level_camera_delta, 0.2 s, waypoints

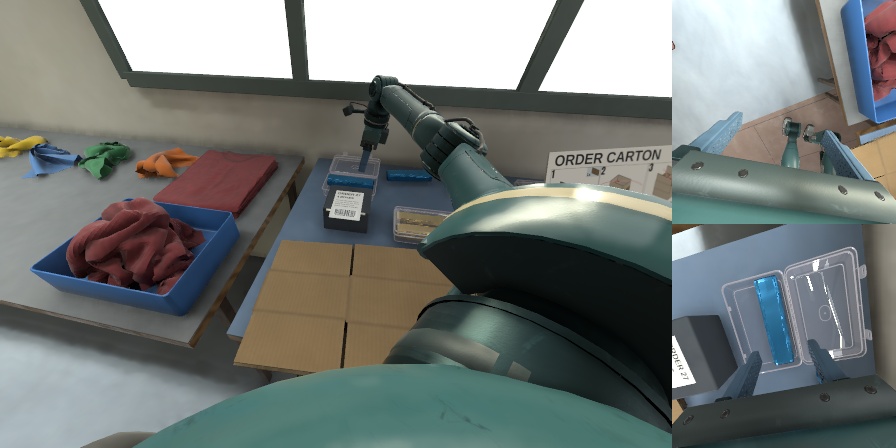R 88 375 688, -17 99 3, 21 0 98, 65. L -502 230 50, 0 100 0, 73 0 68, 110. Base. Head -43 43. Camera 466, 0 68 73, 100 0 0

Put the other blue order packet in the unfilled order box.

R552494501503501512500 L500500500 B500500500
